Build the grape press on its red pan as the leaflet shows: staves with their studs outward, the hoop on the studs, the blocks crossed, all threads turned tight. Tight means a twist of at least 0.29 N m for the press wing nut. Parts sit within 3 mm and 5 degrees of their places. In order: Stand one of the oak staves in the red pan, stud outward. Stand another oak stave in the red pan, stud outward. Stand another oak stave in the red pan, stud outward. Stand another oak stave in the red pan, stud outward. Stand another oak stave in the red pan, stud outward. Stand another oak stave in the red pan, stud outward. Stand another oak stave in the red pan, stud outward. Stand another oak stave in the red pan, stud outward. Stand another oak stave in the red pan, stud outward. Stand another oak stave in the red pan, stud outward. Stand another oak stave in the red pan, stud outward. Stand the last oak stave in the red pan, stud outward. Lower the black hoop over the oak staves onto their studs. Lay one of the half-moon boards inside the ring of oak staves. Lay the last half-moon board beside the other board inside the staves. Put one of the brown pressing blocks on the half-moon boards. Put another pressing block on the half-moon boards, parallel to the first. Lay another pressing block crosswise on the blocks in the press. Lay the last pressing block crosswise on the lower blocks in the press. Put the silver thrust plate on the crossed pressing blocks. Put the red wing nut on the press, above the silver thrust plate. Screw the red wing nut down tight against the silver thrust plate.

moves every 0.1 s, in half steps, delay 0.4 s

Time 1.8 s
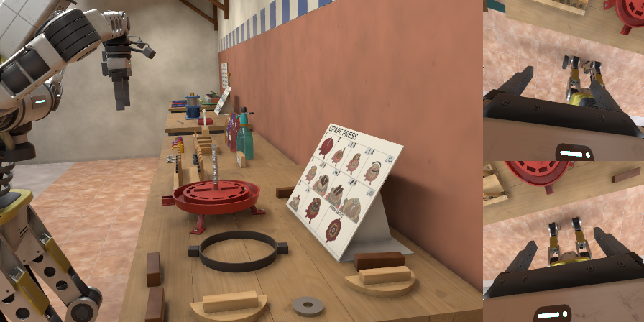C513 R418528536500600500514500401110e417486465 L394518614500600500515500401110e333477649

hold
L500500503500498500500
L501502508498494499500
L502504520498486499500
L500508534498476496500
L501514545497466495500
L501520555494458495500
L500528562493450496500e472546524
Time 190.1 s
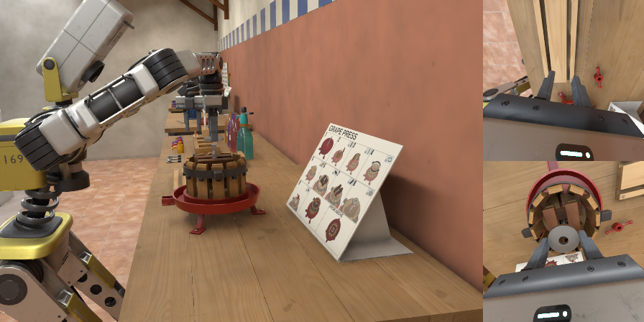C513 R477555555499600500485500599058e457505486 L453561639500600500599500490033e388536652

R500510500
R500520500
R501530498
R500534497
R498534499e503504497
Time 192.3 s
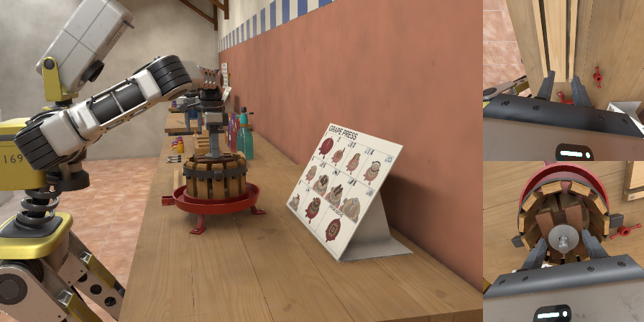C513 R477566555500600500485500599069e459509486 L454562638500600500600500492036e389535652

R470464418 L592562452500468500500
R461478394 L591564453501468498504
R457488383500500500500 L587574455501470498500
R454496384 L581580458500472497500
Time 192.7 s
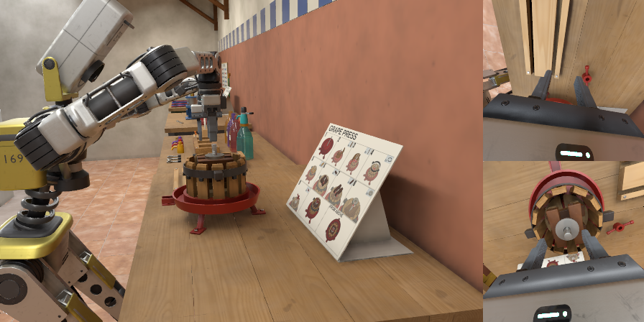C513 R476553552500600500485500599069e457504484 L469570631499600500600501510049e401536649

R455498385e471496382 L565582468498478499500
R457500383 L549578476500482500500
R455506382 L530564486501490498500
R455514385 L514550493500496497503
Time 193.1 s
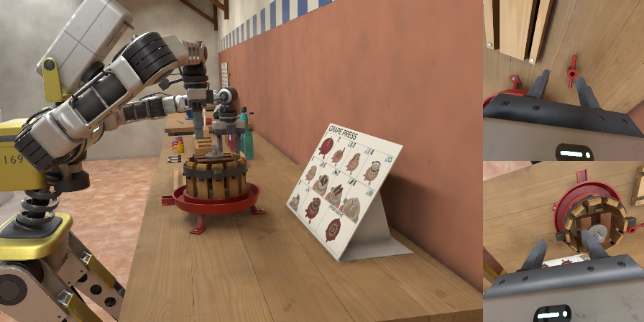C513 R468549529501600501485499599069e455499461 L488585621499600500595501532053e418538641

R459526399 L506532499500498497500
R467536415500500500500 L502518501
R478542442 L500508500
R487540469
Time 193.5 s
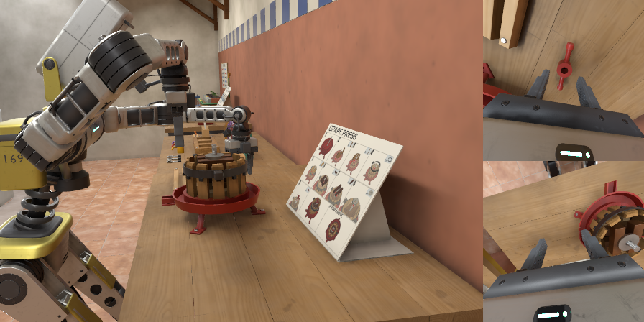C513 R458550504501600501485499599069e448500436 L498600616499600500591501542053e428544634

R495530488
R499518494
R501508498 L500500500
hold
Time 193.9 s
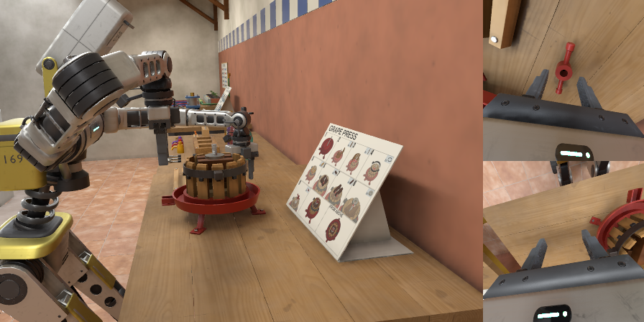C513 R452557488501600502485499599069e439509418 L498604616500600500590500543056e428546634

hold
L500512500
L500526500
R500500500 L500536500
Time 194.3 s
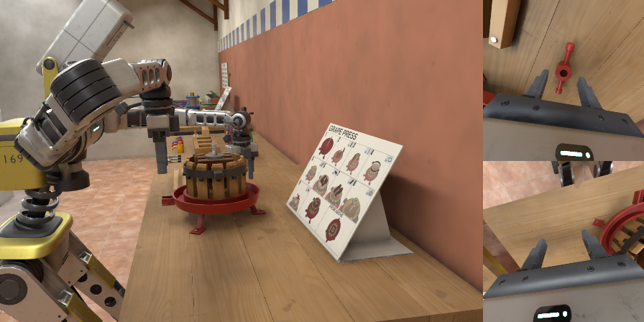C513 R452561487501600501485499599069e439512416 L498604616500600500590500543056e428546634

L500538500
L500530500500498500500
L500518500500498500460
L499508502500500500460
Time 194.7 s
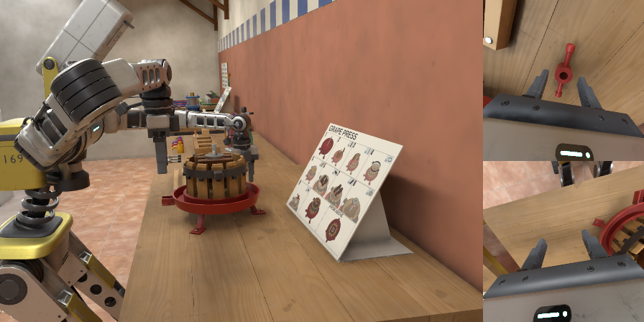C513 R452561487501600501485499599069e439512416 L498608616500600500590500543056e428547633

L499502502501500498460
L499500502500500500490
L500498500502500501490
L500486500500500500490
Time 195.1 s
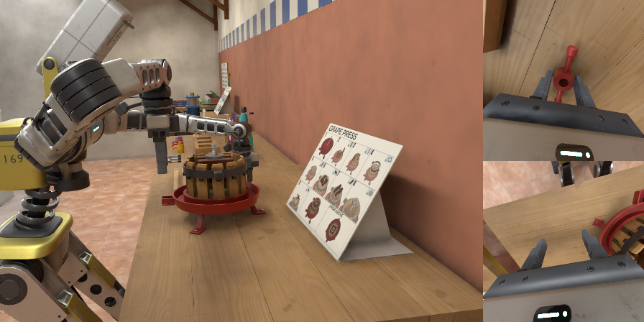C513 R452561487501600501485499599069e439512416 L498613616500600500590500544035e428550633

L501468498
L499434494500500500500
L497406487
L492386475500498500500
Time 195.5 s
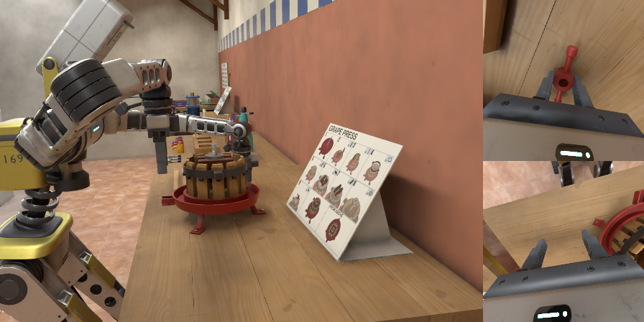C513 R452561487501600501485499599069e439512416 L498613616500600500590500544036e428550633

L487382463
L481384448500496500500
L478392432
L474402419500496500500
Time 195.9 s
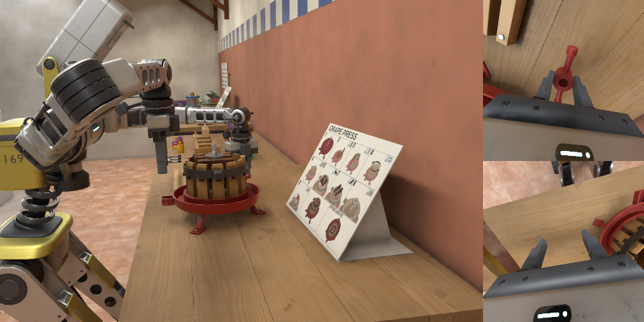C513 R452561487501600501485499599069e439512416 L498601615500600500590500544036e428545634

L471410410499494502500e515446476
L467420402499494502500e516432469
L465430398500494500500e514432465
L463438391500492500500e515436457
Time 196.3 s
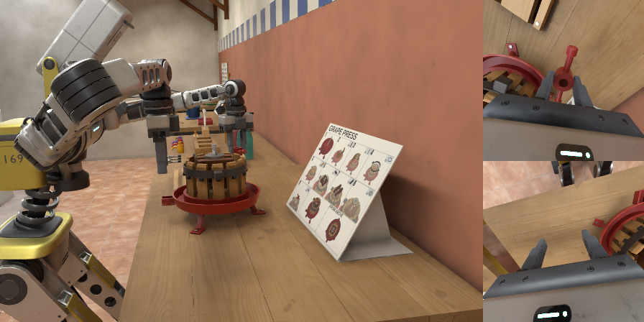C513 R452561487501600501485499599069e439512416 L493574602500600500589500546036e429535633

Re496494502 L463446391500492500500e515438450
L465458395500494500500e518450447
L468474403499494502500
L477500431
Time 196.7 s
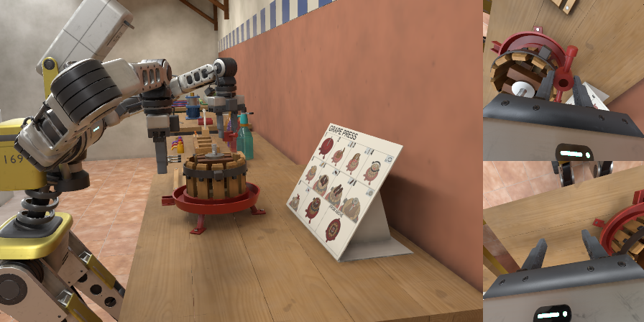C513 R452561487501600501485499599069e439512416 L486557581500600500586500550036e432522627

L486520457
L494522482
L499516494
L500508500500498500500
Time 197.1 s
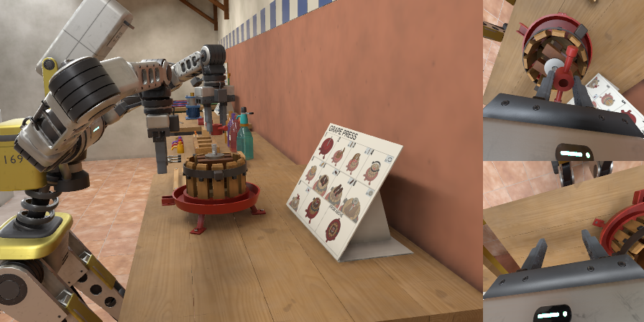C513 R452561487501600501485499599069e438511416 L479550559500600501584500555036e436512616

hold
hold
hold
L500506500498500499500
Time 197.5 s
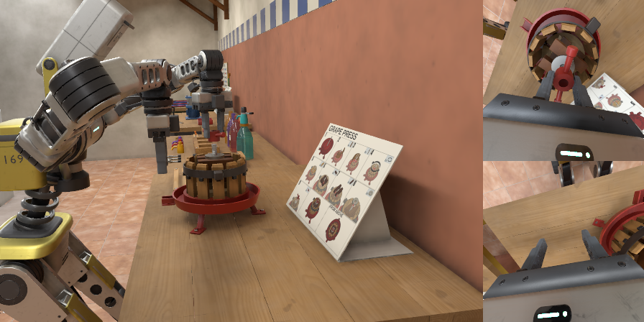C513 R452561487501600501485499599069e438511416 L478554556499600500584500555036e438513614

L500514500
L500520500
L500522500
L500520500
L500514500500504500500
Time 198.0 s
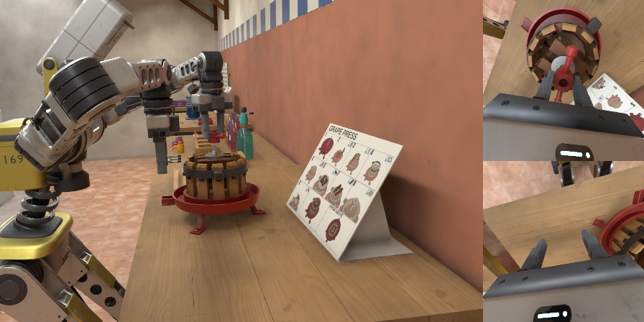C513 R452561487501600501485499599069e438511416 L478555556500600500583500555036e438514614

L500506500500516500500
L500500500501532498500
L500498500501556498500
L500498500501576498500
